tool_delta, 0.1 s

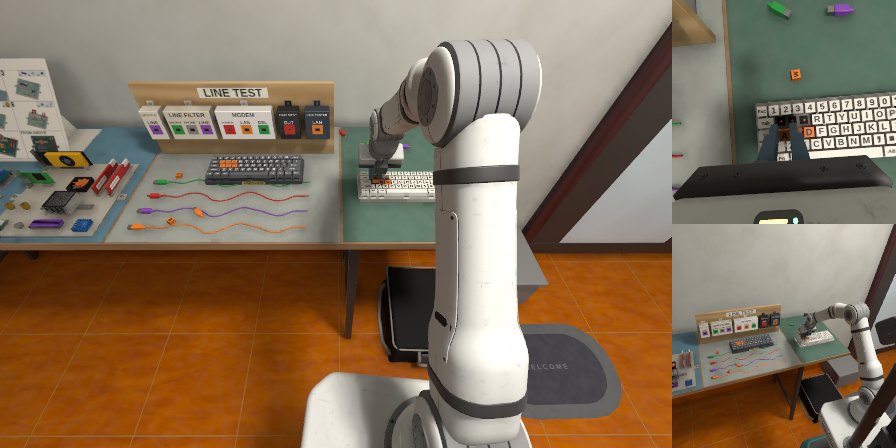R 114 577 687, 0 93 36, 100 0 0, 15. Base. Camera 635, 0 76 65, 100 0 0

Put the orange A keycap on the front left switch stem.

R498500506500500500496
